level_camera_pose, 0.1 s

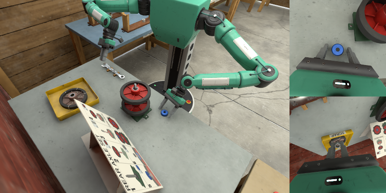R -251 600 875, -28 78 -56, 71 -23 -67, 18. L 126 746 580, -51 77 -38, -59 0 81, 63. Base. Camera 764, 1 73 68, 100 -2 0
R437650469472578444571477433018 L532686395449577462441500581063 B500500500

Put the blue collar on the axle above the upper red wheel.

R437650469472578444571477433000 L531686395449577462441500581028
